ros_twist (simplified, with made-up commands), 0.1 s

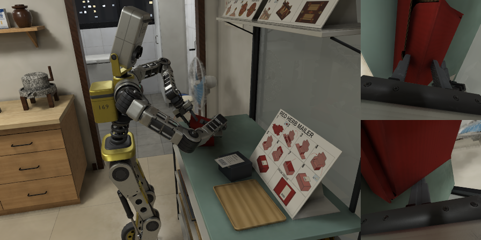R 511 17 66, 15 77 -62, 17 59 79, 0. L 395 97 107, 51 -15 -84, 81 -23 54, 45. Base. Camera 51 -1357 754, 17 90 -39, 98 -21 -6

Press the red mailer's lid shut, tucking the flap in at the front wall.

right_twist: {linear: {x: 0.000, y: 0.000, z: 0.000}, angular: {x: 0.00, y: 0.00, z: 0.00}}
right_gripper: {position: 0.000}
left_twist: {linear: {x: -0.026, y: 0.008, z: -0.010}, angular: {x: 0.22, y: 0.73, z: -0.01}}
left_gripper: {position: 0.056}
cmd_vel: {linear: {x: 0.000, y: 0.000}, angular: {z: 0.00}}
